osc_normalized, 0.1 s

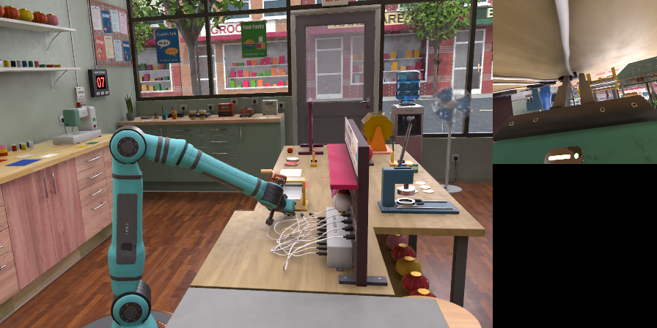R 595 412 18, 18 80 -58, -98 22 0, 16. Camera 837 -1277 611, -23 95 -22, 97 23 -4

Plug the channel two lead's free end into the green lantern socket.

[-0.003, -0.005, -0.003, 0.000, 0.000, 0.000, 1.00]
